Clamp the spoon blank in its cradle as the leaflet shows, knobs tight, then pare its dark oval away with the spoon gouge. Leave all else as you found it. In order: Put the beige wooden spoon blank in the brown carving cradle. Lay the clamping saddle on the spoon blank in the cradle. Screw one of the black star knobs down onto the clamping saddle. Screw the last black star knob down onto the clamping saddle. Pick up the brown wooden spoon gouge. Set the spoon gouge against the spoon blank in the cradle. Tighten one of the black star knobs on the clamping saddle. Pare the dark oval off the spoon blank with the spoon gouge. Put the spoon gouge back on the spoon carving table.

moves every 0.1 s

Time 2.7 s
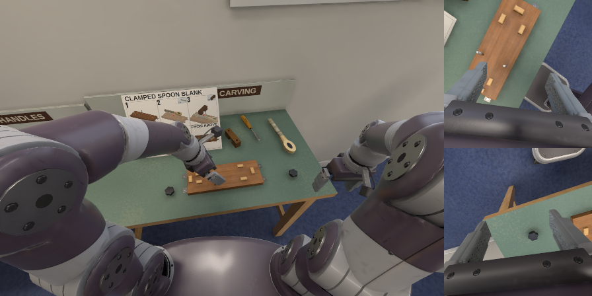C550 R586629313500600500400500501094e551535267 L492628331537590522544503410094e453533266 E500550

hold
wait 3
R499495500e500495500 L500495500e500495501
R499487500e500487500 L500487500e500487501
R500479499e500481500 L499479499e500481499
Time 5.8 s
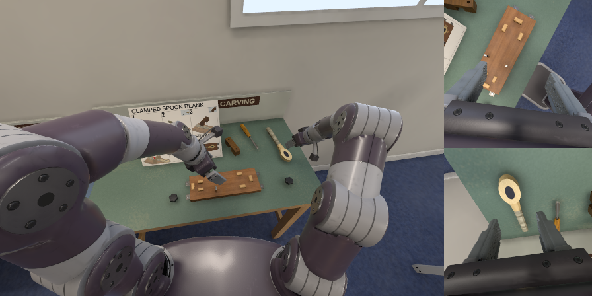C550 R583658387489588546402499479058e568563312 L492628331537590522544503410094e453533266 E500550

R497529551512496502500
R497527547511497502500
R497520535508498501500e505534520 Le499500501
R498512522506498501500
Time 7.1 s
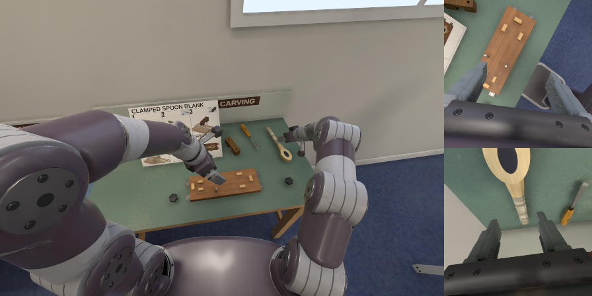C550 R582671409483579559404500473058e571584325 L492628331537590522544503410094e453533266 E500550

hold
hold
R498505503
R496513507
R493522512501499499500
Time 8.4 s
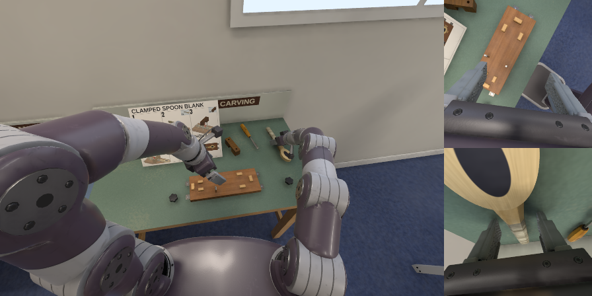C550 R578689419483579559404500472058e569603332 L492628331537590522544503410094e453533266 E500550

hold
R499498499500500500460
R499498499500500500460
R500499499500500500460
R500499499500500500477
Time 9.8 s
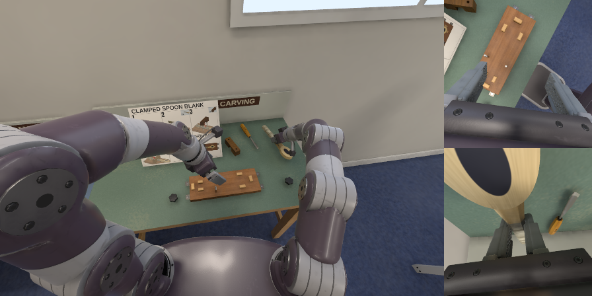C550 R570677412477580555409502460023e566589328 L492628331537590522544503410094e452533266 E500550

R454476460496477498500
R452479458496476498500
R451480457496475499500
R450481456497474500500
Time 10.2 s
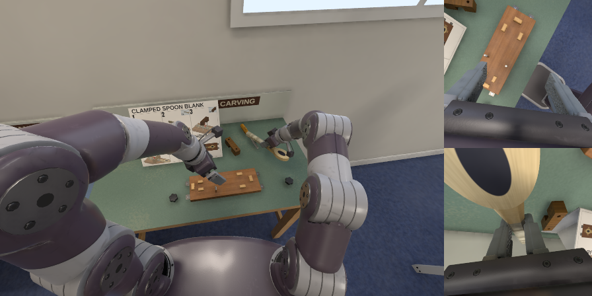C550 R550668395463584541428502431023e559574321 L492628331537590521544503410094e453533266 E500550

R451482456498474501500
R451484455498473501500
R451488455499473502500e483483491 Le500500500
R450493454499472503500
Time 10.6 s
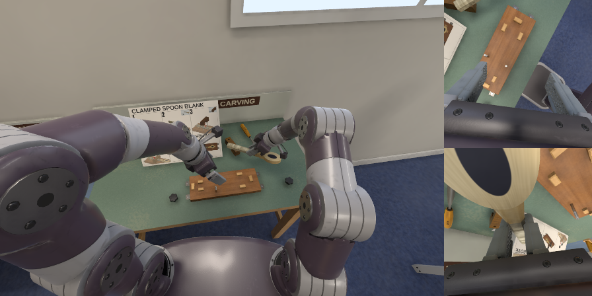C550 R529662377450584523459501409023e551565316 L492628331537590522544503410094e453533266 E500550

R450499453499471503500
R452505455500472504500
R456510458500474505500
R465511465500478504500
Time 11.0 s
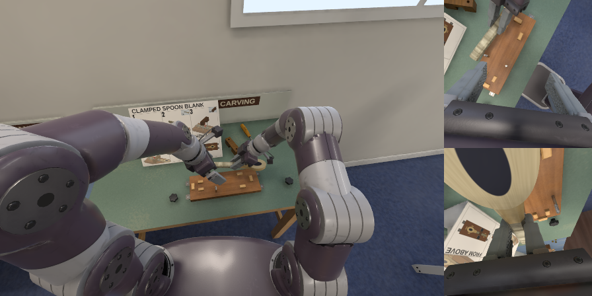C550 R508664359441581501499500400023e543565314 L493628331537590522544503410094e453533266 E500550

R476509475500485503500
R486505485500491502500
hold
R499500498
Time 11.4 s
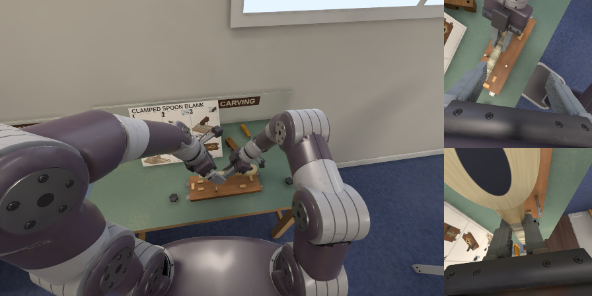C550 R501666352440579492514500401023e540567315 L493628331537590522544503410094e453533266 E500550

hold
hold
hold
R497504498
R493510497
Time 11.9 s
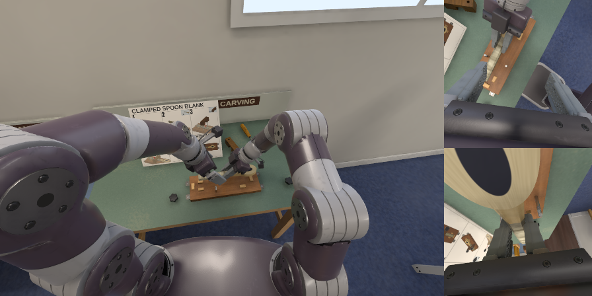C550 R500668352440579491514500401023e539567315 L492628331537590522544503410094e453533266 E500550

R488518495501500501500
R486524495
R488525495
R493522496
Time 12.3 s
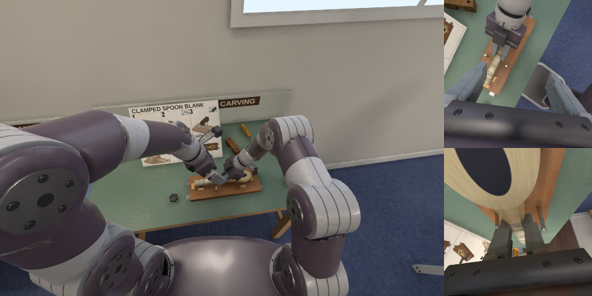C550 R495678350439579492514501401023e536574318 L493628331537590522544503410094e453533266 E500550

R497517498
R499512499
R500507499
R500505498500500500500
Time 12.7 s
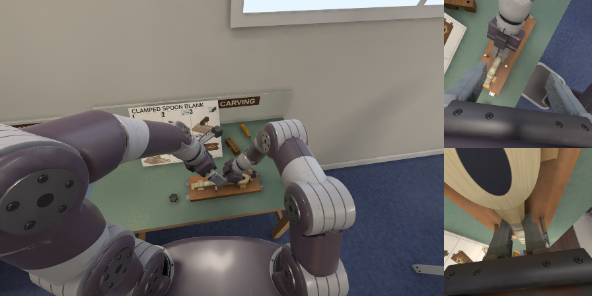C550 R494683350439579492514501401023e535579320 L492628331537590522544503410094e453533266 E500550

hold
hold
hold
R500502498500500500511 L496500500503505503500
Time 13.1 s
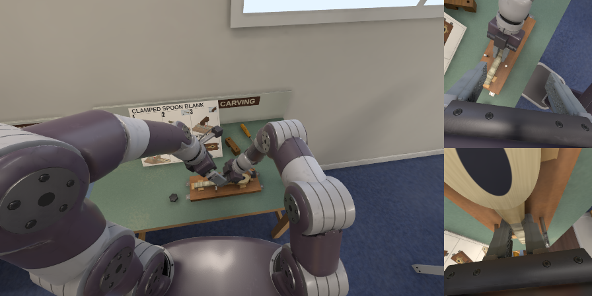C550 R494683350439579492514501401023e535579321 L492628331537590522543504410094e453533267 E500550

R500501498 L492502501506510507500
R500496499 L487504503509515511500
R501486500 L484504504510519514500
R503475500 L482505503510521516500
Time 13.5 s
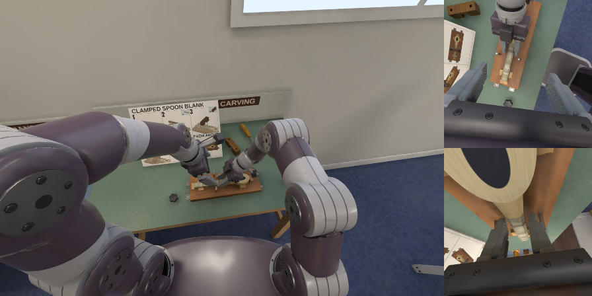C550 R495680350439579492514501401034e535577320 L486630333527593526518522404094e453533266 E500550

R505467501500501500524 L481505503511522517500
R506466505500504500500 L482506503510522517500
R508468513500508499500 L481506504510523516500
R511475525500514498500 L481507506512524515500
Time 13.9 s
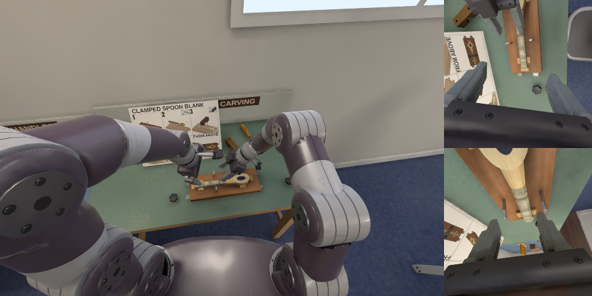C550 R498666355439579498505501400058e538567315 L478633336515593534477536410094e453533266 E500550

R513483535501521497500 L481508506513523513500
R515490541501526497500 L480508506514522512500
R516493544501529497500 L480509506514522513500
R516496542501528498500 L480509506514521513500
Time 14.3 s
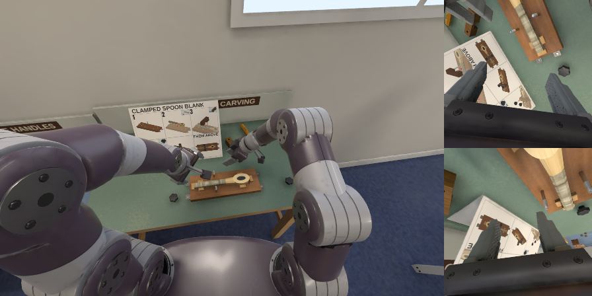C550 R505662373446582521466502406058e540565314 L471637339512587548442545433094e452534266 E500550

R516498540501527499500 L481509505513519513500
R516501540501528500500 L481509505512519514500
R516503541501529501500 L479511505511519518500
R516504540502529502500 L478512505509519520500
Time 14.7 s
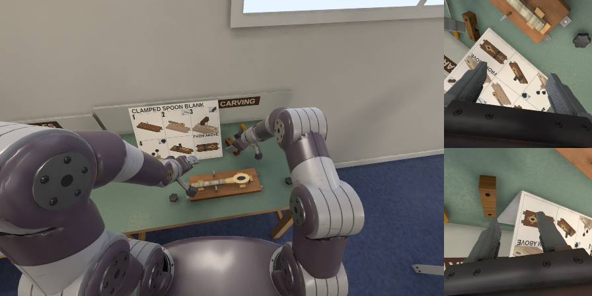C550 R512663390458581541431501428058e540568317 L463641341509580559416538462094e452535270 E500550

R516505537502528502500 L477514505506520521500
R513504529502523502500 L478514504503520521500
R508503520502516502500 L480514503502519520500
R505501511501509501500 L483512502501516518500
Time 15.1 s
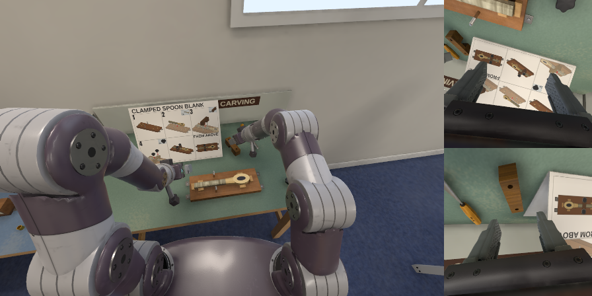C550 R517665402470579553413500451058e539572321 L454648343503579561401511491094e451538278 E500550

R502500503 L487509501501512514500
L492505501501508509500
R500500499
L499500499
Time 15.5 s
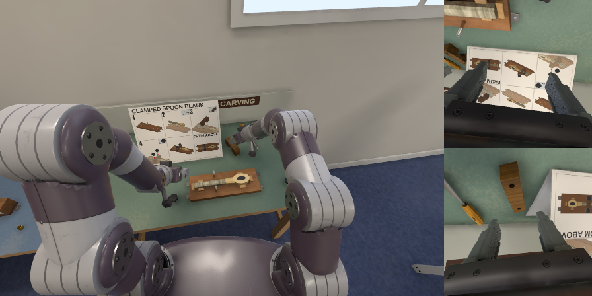C550 R517665402471579554412500452058e539573321 L451650344501579562400500501094e451540283 E500550

hold
L500499499
R499503502
R497510505
R495519509
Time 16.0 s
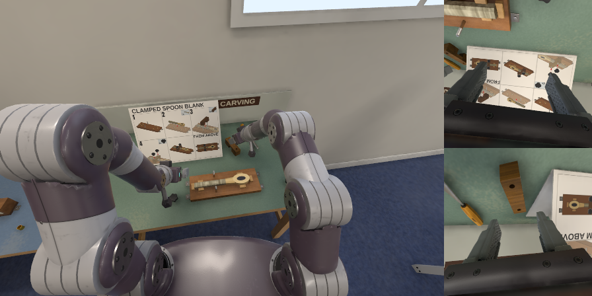C550 R517667404471579554412500452058e538575323 L451650344500579562400500501094e451540283 E500550

R493527513501499500500
R492528514
R493525512
R494518509
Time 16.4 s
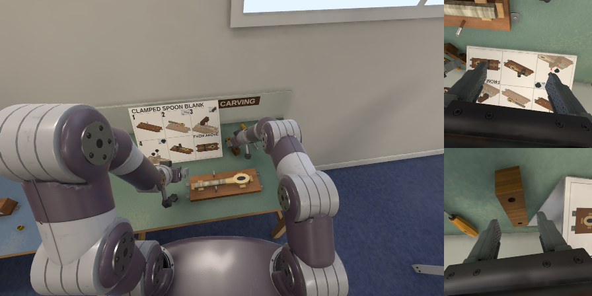C550 R514679410470579554413500451058e536587328 L451650344500579562400500501094e451540282 E500550

R496511505
R498505502
hold
hold
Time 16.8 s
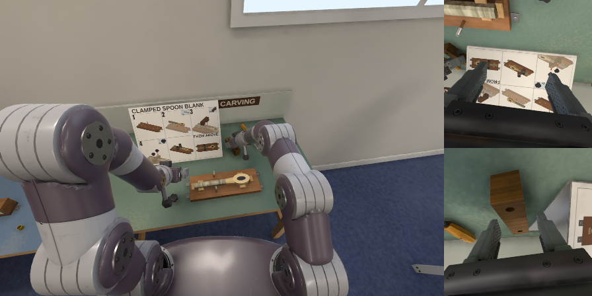C550 R512683411470579554413500451058e536591330 L451650344501579562400500501094e451540282 E500550

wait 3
R501499499
hold
hold
R501499499500499500460
R501499499500499500460
R500499499500500500460
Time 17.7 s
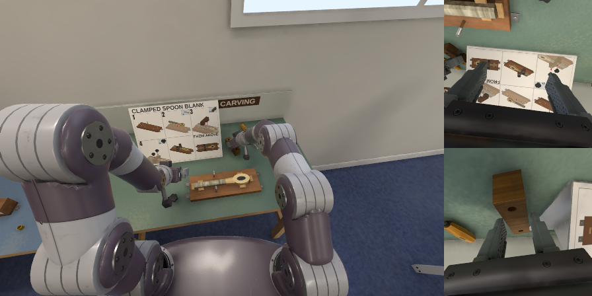C550 R513683412470579554413500451031e536591330 L451650344501579562400500501094e451540283 E500550

R500499499500500500490
R500499499500500500490
R501493498500501500490
R501485497
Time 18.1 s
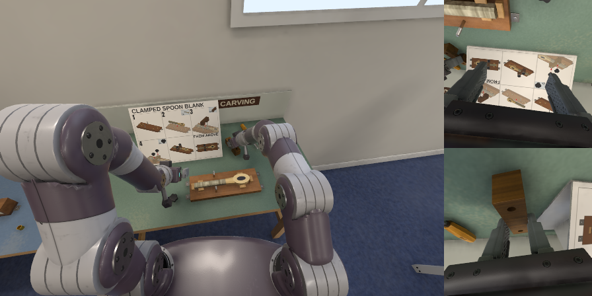C550 R513682411470579554413500451031e536590330 L451650344501579562400500501094e451540282 E500550

R504477489499503499500
R509473478496507498500
R510473464495511497500
R508476451494514496500
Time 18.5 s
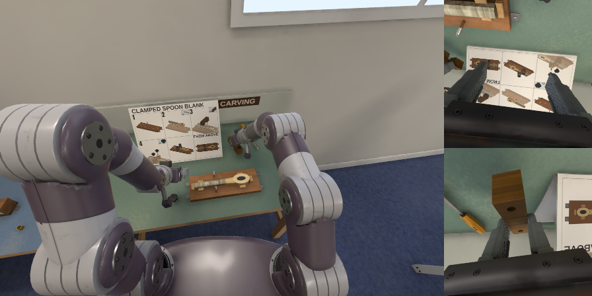C550 R516671403477581553408501460031e535576324 L451650344500579562400500501094e451540282 E500550

R500479442494514496500
R491483440496512496500
R484488439499509497500
R480491439501507498500
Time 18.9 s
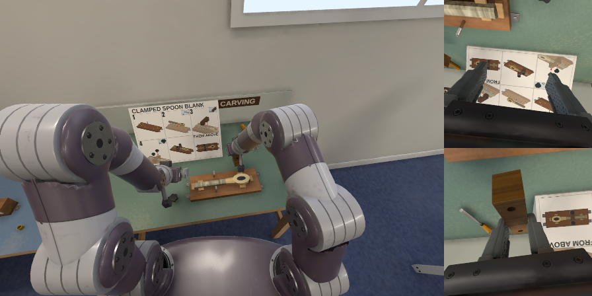C550 R512664378491585552403504478031e529560307 L451650344501579562400500501094e451540283 E500550

R479494440503506500500
R479496441504505502500e497500449 Le500500501
R482498450505503504500e502503455 Le500500502
R486499461505501506500e503502468 Le500500502
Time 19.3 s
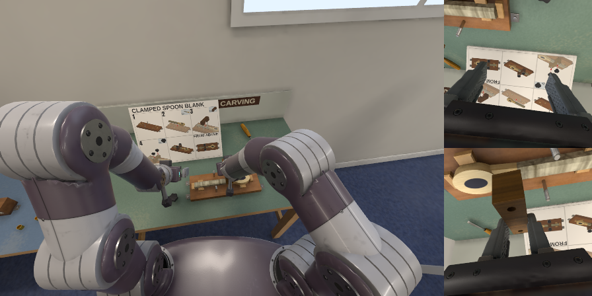C550 R503661355493581558401503485031e527558287 L451649344501579562400500501094e451539284 E500550

R491499476503501505500
R497500490
hold
R500500499
